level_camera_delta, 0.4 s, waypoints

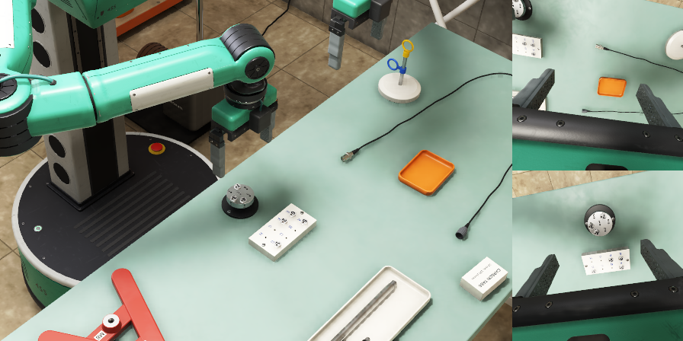R 15 1005 1054, 0 100 -1, 66 0 75, 110. L 206 879 1194, 0 100 0, 67 0 74, 110. Camera 1150, 3 71 71, 100 -4 0

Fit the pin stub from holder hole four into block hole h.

R502553495499473499426 L500500500500500500500
